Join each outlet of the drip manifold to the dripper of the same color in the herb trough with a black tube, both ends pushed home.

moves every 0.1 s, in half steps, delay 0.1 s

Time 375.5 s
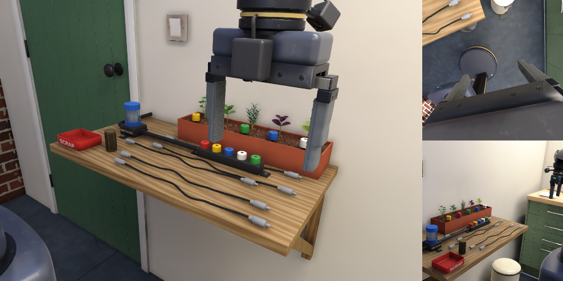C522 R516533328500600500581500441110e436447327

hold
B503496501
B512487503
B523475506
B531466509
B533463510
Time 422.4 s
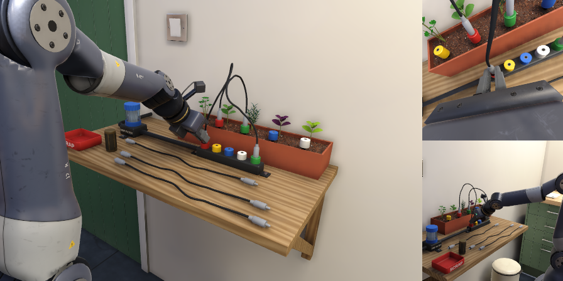C522 R499575446551570551570501428012e447502343

R498500499499522502500
R498490499500508500500
R500488497
hold
hold
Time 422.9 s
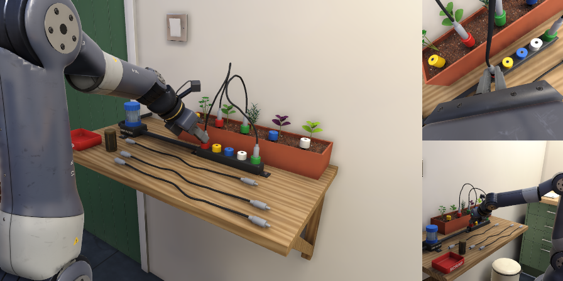C522 R499575446557570543560501420012e447502345

R498488496501500498515
hold
hold
hold
R497500497
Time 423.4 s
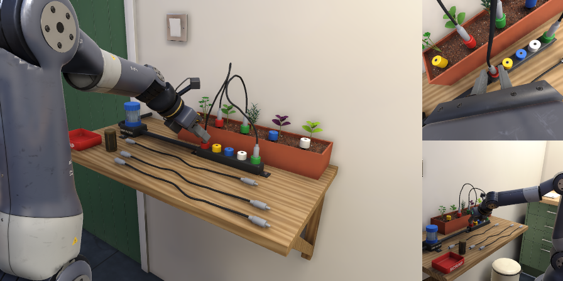C522 R499574446557570543560501420027e446502344

R492492493
R482482487500502503500
R469472481500504506500
R456472483500510516500
R444486491499516528500
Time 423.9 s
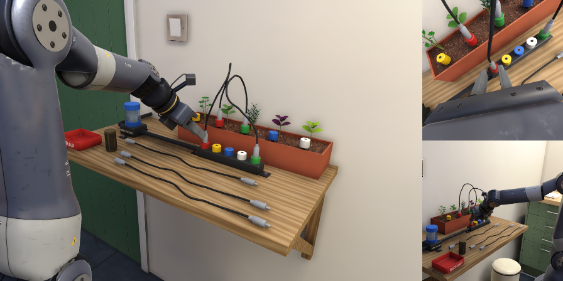C522 R493569443556572542558503418027e445501340

R439502502500522540500
R438512512499528550500
R439518521498532554500
R439518524498532554500
R438518525499532555500
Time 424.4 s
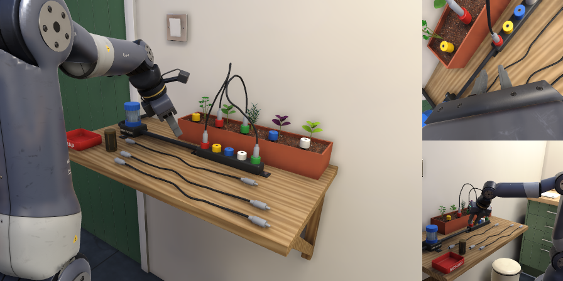C522 R476571446530590530530521407027e446502347

R441516525501530554500
R441516528501530554500
R442514529499532555500
R441512531499530555500
R442510529499530552500
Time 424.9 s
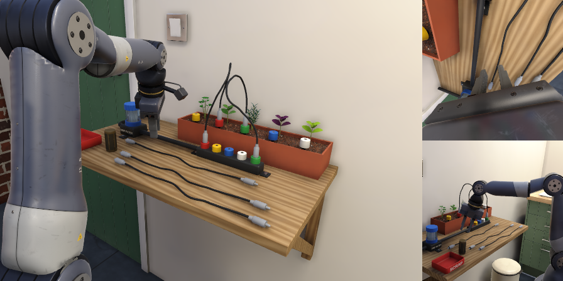C522 R460575454490596527489526404027e449505358

R444510531499530555500
R445508529499530555500
R452506527499528552500
R456504525500524551500
R466504521500520543500
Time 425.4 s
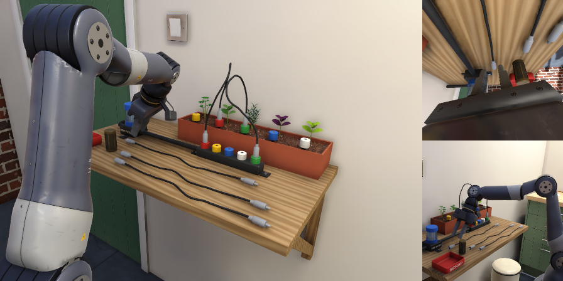C522 R445578462453581534454510412027e452508364

R478502513500514530500
R488500505501508517500
hold
hold
hold
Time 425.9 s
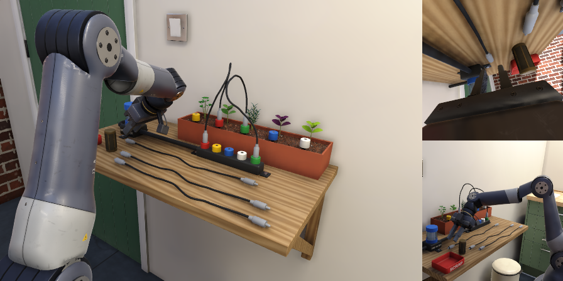C522 R441578465441571539445500417027e453508366

hold
hold
hold
R500498497
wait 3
R501504498
R501512498
R500522500
R499526502
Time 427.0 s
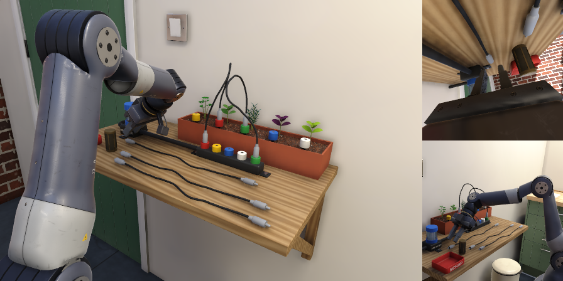C522 R441580465441571540444500417027e453509367

R497526500
R498524499
R498516499
R500508500
hold
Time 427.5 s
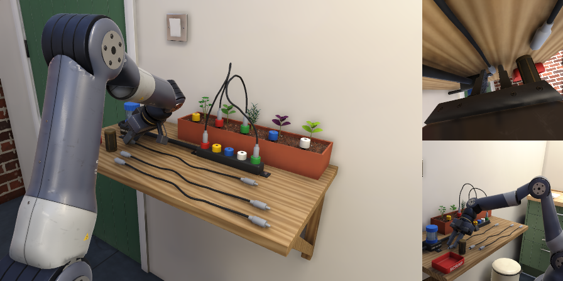C522 R440586465441571539445500417027e454510369

hold
hold
R501498498500500500473
hold
hold
hold
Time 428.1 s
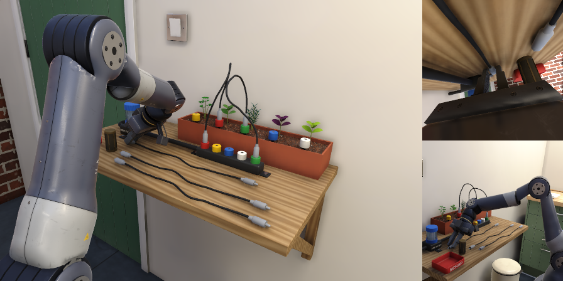C522 R440587466441571539445500417013e454510369

hold
hold
R500494497
R500484497
R506464500501496493500
R516442500502490483500
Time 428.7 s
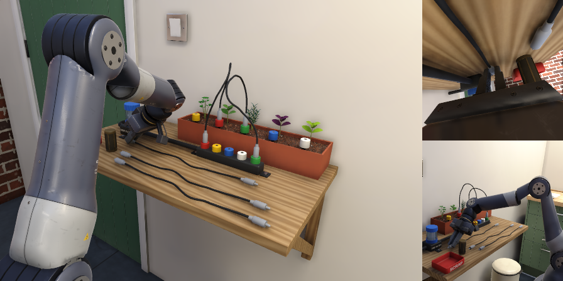C522 R440584465442571539445501417012e453509368

R527426500502482470500
R540414503504472456500
R549414505507468447500
R554416508506466444500
R559422509508464443500
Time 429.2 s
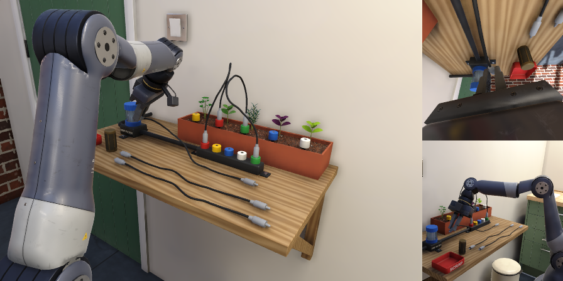C522 R450563467464588531469521407012e451509367

R561434509508464443500
R559448509506464444500
R559460512506464444500
R562474512506462444500
R563486513506462444500
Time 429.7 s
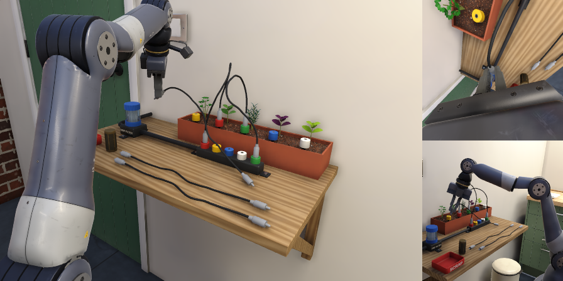C522 R466548470503595531517530406012e450510370

R560500513506464444500
R560510513506464444500
R559518515506464444500
R556526515507466447500
R549530514507470453500
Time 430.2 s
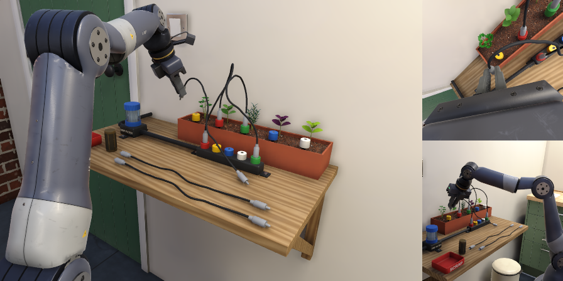C522 R483551474538582543560513421012e448508365

R539534513505478464500
R525528508503488479500
R513520503
R506510500501498498500
R503504500
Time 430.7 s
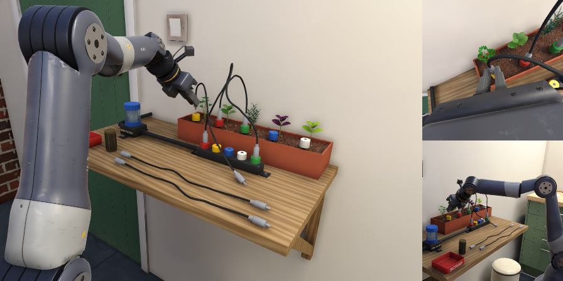C522 R491558477549571551572500431012e448507364

hold
hold
hold
R500504497
R500510497
R500510497
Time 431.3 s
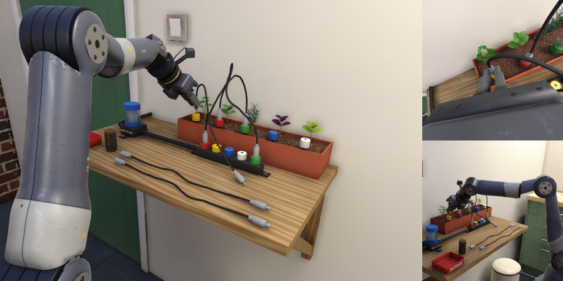C522 R491559477549570552573500431012e448507365

R501510498
R501518498499500502500
R503528500497498503500
R503536500496486505500
R503544500495472503500
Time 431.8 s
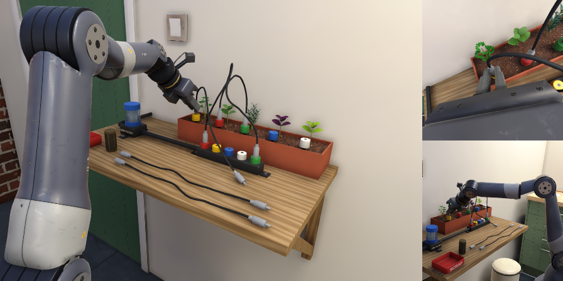C522 R491562477548571553574500433012e449507364

R504544501493466505500
R504538501492470503500
R504538501492494503500
R503536503492520503500
R502526501492534503500
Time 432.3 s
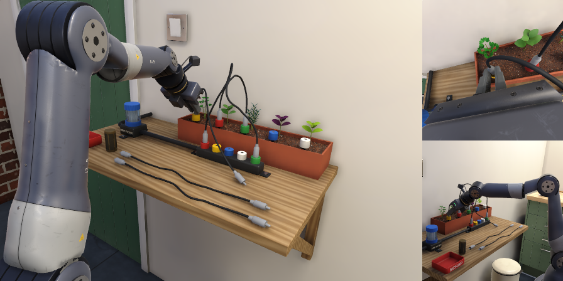C522 R491563477538570561585501447012e450506362

R503516500495534503500
R501504498497522500500
R501496498
R501494498500502500500
hold
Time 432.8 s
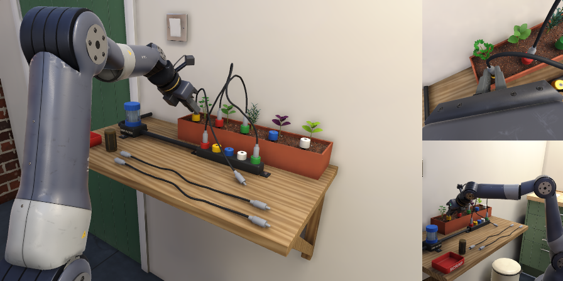C522 R491563477549571552573500431012e449508365

hold
R501494498501500498515
hold
hold
hold
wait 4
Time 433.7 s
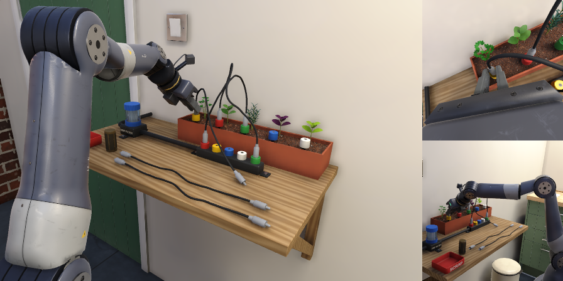C522 R491562477549570552573500431026e449507365

R498500496
R495492493
R491484486
R478466473
R465450458499500502500
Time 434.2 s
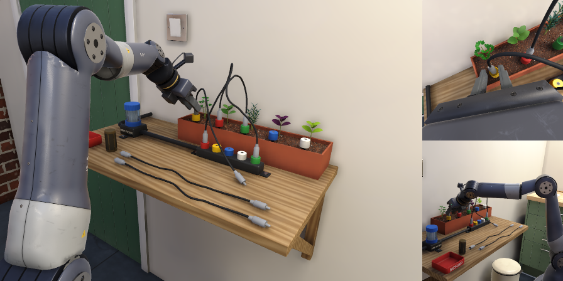C522 R489560475549570552573500431027e447506361

R459450440494496500500
R460462425490490496500
R473488407480482493500
R490516393471474491500
R511534387467468489500
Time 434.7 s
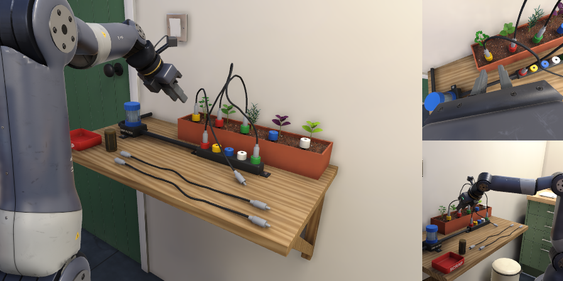C522 R480552456547574549579490440027e444501341

R525542386465468488500
R540544391465468488500
R551542396465468488500
R563544404464468487500
R572544412464468487500
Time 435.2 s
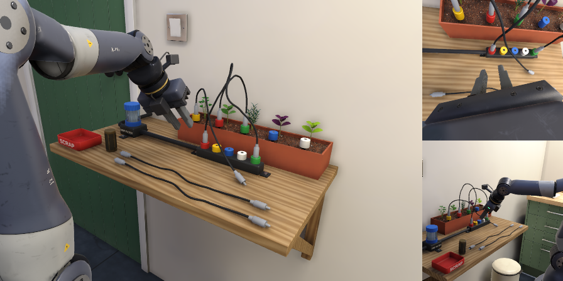C522 R489564426542583537590466474027e441501324

R586546421465468485500
R593544430467470487500
R593544443468472488500
R588540455472474486500
R569532467480480490500
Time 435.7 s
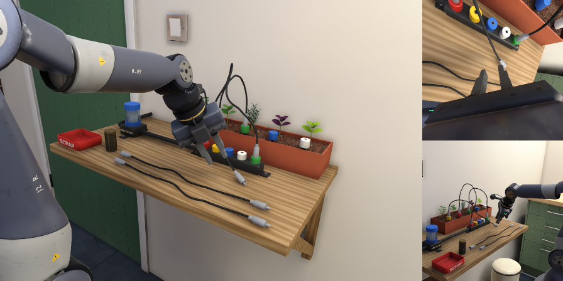C522 R512576407543587523587453513027e441501328

R545520479487486494500
R524510491
hold
R503500500498500499500
hold
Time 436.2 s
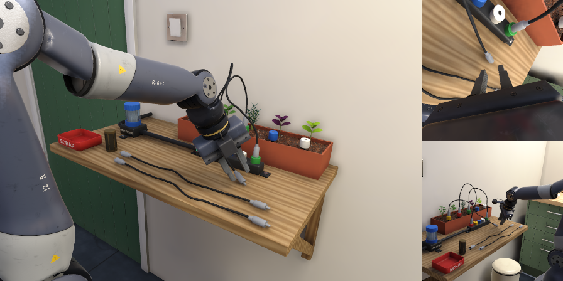C522 R520580403545587520584451525027e443501331

R500498500
R499498502493500499500
R499498502486498498500
R500500506477498496500
R502502510468498494500
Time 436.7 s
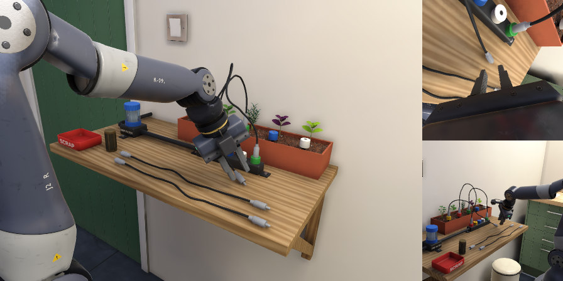C522 R520580403546588514583452530027e445501334

R505512515473498495500
R507522519480500496500
R507524519489500498500
R505522515
R503516508
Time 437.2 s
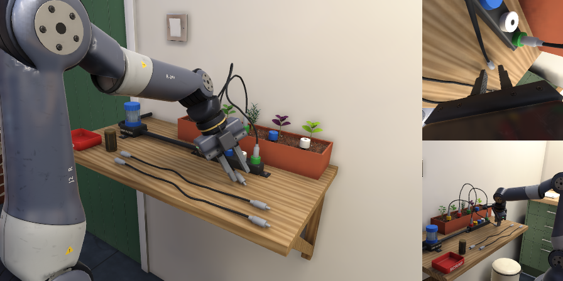C522 R522584408549587497581456539027e452502344

R502508504
hold
R500502500
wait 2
R500502500500500500473
hold
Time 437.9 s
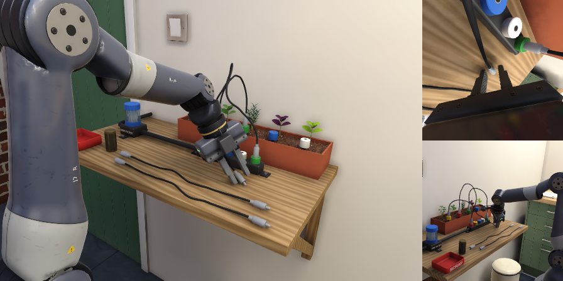C522 R522586409549587497581456539027e452502345

hold
hold
hold
hold
R500492500
R500484500
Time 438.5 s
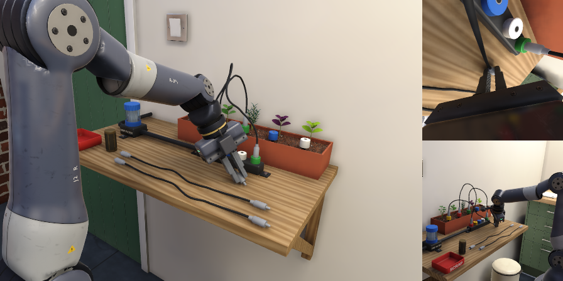C522 R522586409549587497581456539013e452502345

R494474500509502502500
R485464505517508507500
R475462513529514512500
R466466523542518519500
R462472534551520524500
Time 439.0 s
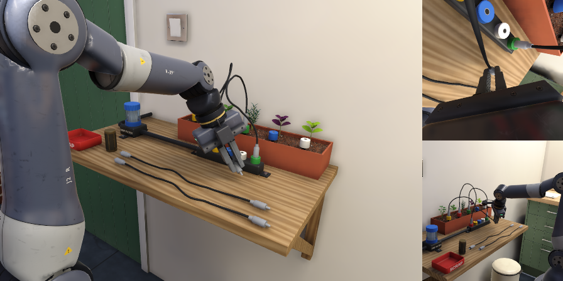C522 R518578411543590508586456526013e448501338

R463472545554524526500
R468472554556526528500
R473472558554524526500
R479474564553524528500
R482478572551522529500
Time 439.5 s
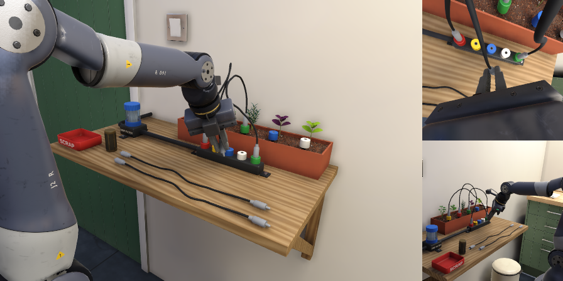C522 R509570425528584546596475486013e445501333

R489488570544520526500
R496498555532514518500
R500508540520508510500
R501510520510504504500
R500508506
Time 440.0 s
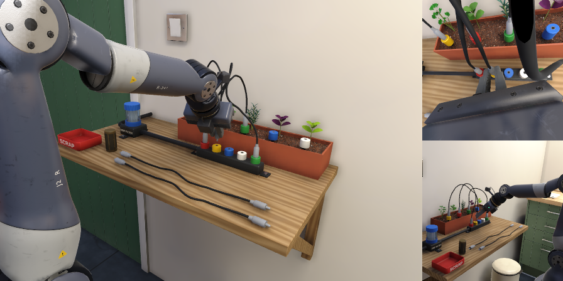C522 R507569440523571567595500468013e448501337

R500504500
hold
hold
R498506499
R498510499
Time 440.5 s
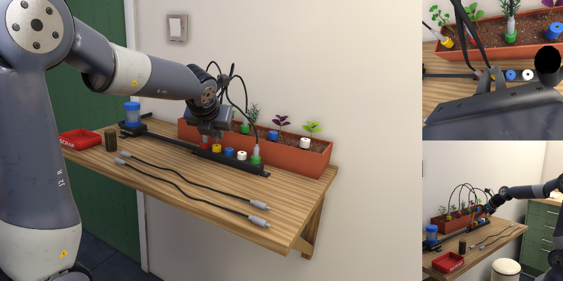C522 R507571441523571567595500468013e448501337

R501510498
R501508498
R500518500
R500528500497502500500
R500536500495514503500
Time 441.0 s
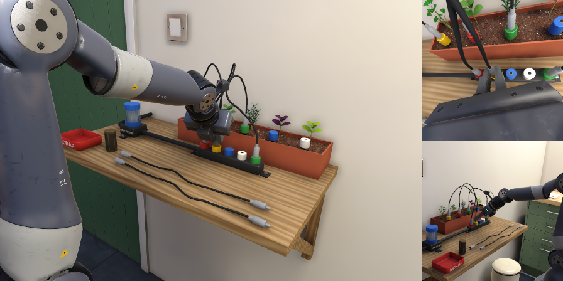C522 R507574441524570567595499467013e449501338

R502544501493528505500
R502542501493534505500
R500538503493530505500
R499538502492506506500
R500536500490480505500
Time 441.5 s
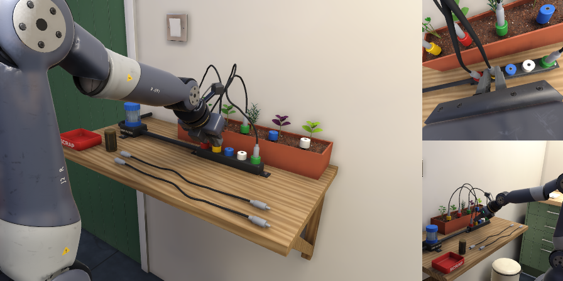C522 R508575441537570562586500449013e448501339

R500528500492468503500
R501516498495466503500
R500506497496478502500
R500496497497492500500
R500494497
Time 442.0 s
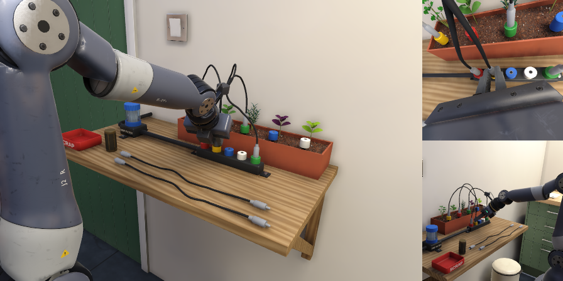C522 R507575441523570567595500468012e449501339

hold
hold
R498494496501500498515
hold
hold
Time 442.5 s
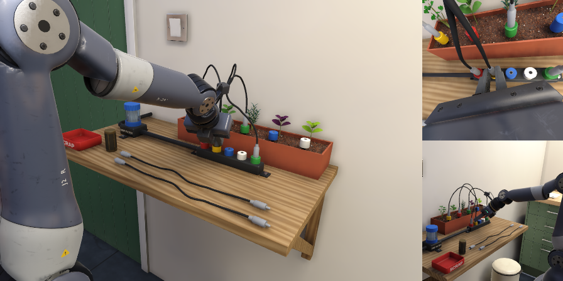C522 R507574441523570568595500468023e448501338

hold
R500496497
R498490490
R496482478497498500500
R493472462493496499500
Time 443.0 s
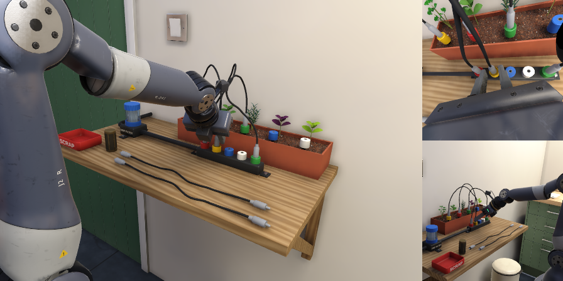C522 R507572438523571567595499469027e447501336

R494472449486490495500
R502486440474482490500
R510500437461476487500
R517512438454472483500
R523518438449468482500
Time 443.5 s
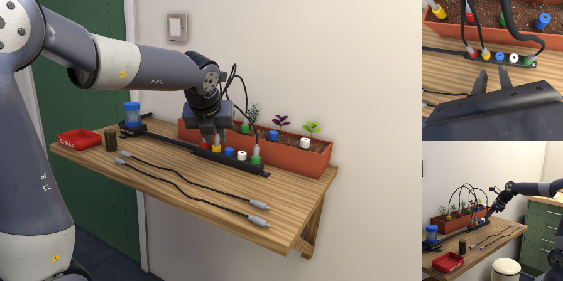C522 R508570423520585549598484488027e444501331

R526518440446468482500
R527516442446468482500
R526516443449468482500
R529516443449466482500
R529514446448468483500
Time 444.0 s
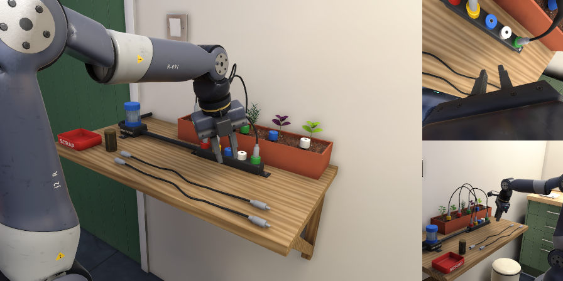C522 R515574407526596511591472530027e448501336

R531512447446468482500
R532510446449468482500
R532510446449468482500
R533510447448468481500
R532508451449470482500
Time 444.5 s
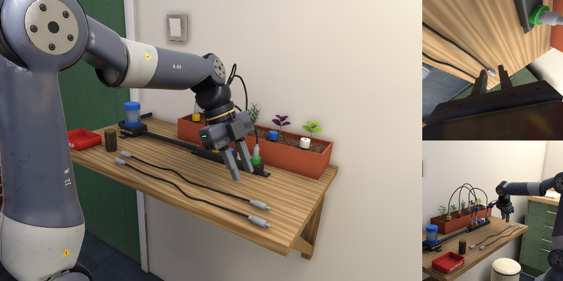C522 R524577392544587476572483567027e451502341

R531508453454470483500
R527506460462476485500
R518504473474484490500
R510502485484490494500
hold
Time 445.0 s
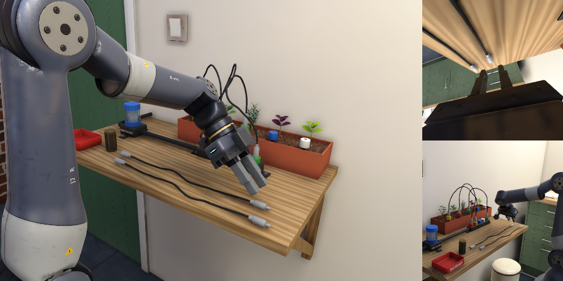C522 R530579383559571461556500583027e452502343

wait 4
R500502500
hold
hold
hold
R501504498
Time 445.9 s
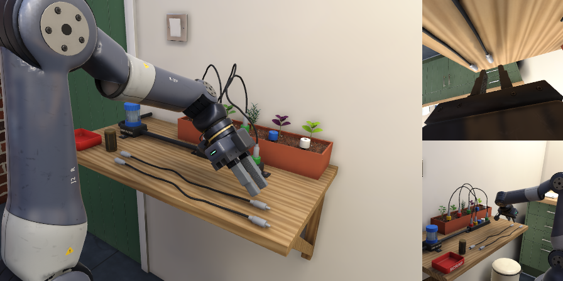C522 R530579383559571461556499583027e452502344

R503512497
R503520497
R503528497
R503528497
R504524495
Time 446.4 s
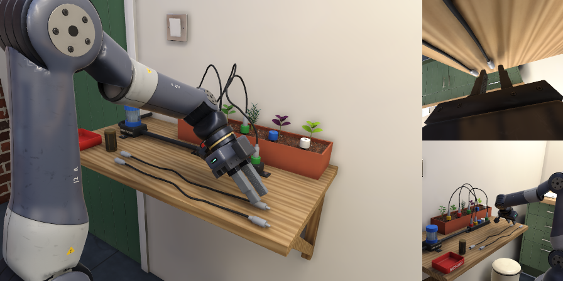C522 R530585383559571461556500583027e454502346

R503516497
hold
R500502500
hold
hold
hold
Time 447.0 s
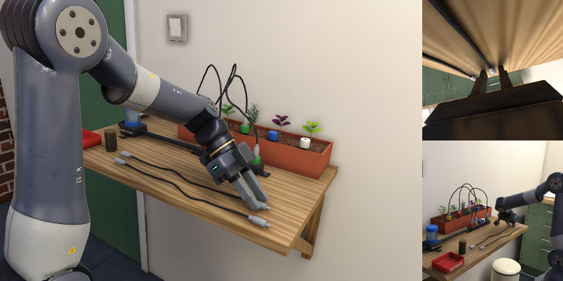C522 R531587383559571461556499583027e454503347

R500500497499500502473
hold
R501500498500500500500
R500498500
hold
hold
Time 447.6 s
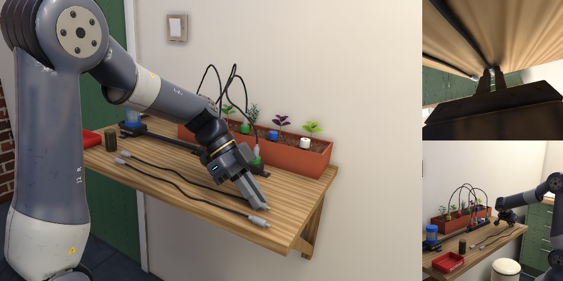C522 R531587383559571460556500583012e454503347

R501494498
R501484498
R503468503505502504500
R505446510513504509500
R510428519522508517500
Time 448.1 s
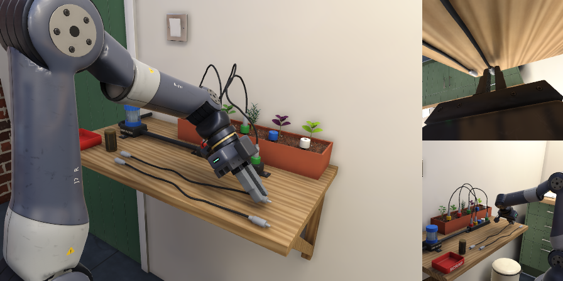C522 R531580384556574463557498582012e453502344

R517418529531512525500
R522418538540516530500
R523418544543518533500
R523428547543516533500
R525436551543516533500
